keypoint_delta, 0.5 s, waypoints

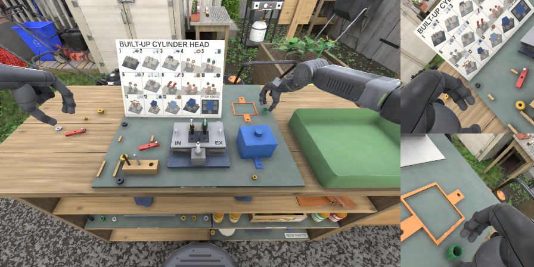R 287 435 569, 0 100 0, -34 0 94, 33, tips 15 23 125, 23 71 126, 6 71 125, -10 40 66, -21 39 60. L -332 252 296, 0 100 0, -26 0 -97, 28, tips 15 -25 124, 24 -69 125, 7 -68 125, -10 -40 66, -21 -39 59. Base. Head 0 45. Camera 494, 0 73 68, 100 0 0

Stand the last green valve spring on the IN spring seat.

R499523500t500500500i500500500m500500500r499500500l500500500 L500499500499500496501500505t500500500i500500500m500500500r500500500l500500500 B500500500
